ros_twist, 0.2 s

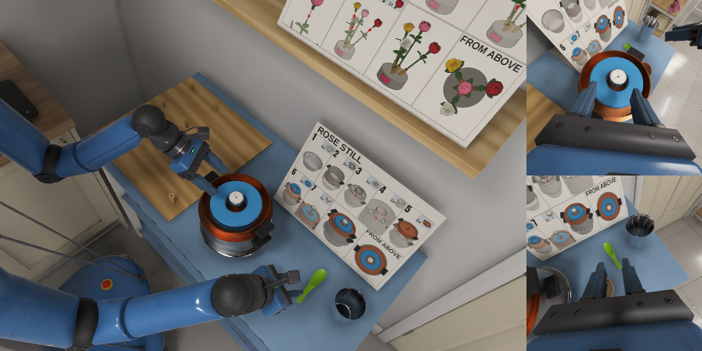R 612 -341 185, 69 1 -72, 1 -100 0, 30. L 545 -35 253, 52 -48 -71, -68 -73 0, 60. Base. Camera 389 -522 1050, 28 47 -83, 90 -42 6

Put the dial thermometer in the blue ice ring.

right_twist: {linear: {x: 0.000, y: 0.000, z: 0.000}, angular: {x: 0.00, y: 0.00, z: 0.00}}
right_gripper: {position: 0.030}
left_twist: {linear: {x: -0.141, y: 0.177, z: 0.032}, angular: {x: 0.00, y: -0.05, z: 0.27}}
left_gripper: {position: 0.060}
cmd_vel: {linear: {x: 0.000, y: 0.000}, angular: {z: 0.00}}
